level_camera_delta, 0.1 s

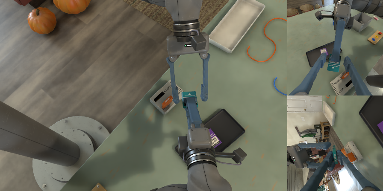R 87 617 220, -2 41 91, 4 91 -41, 7. L 86 599 239, 7 69 -72, -100 6 -4, 58. Camera 759, -6 93 37, 100 7 0

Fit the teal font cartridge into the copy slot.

R500500500500500500493 L498480522501495508500
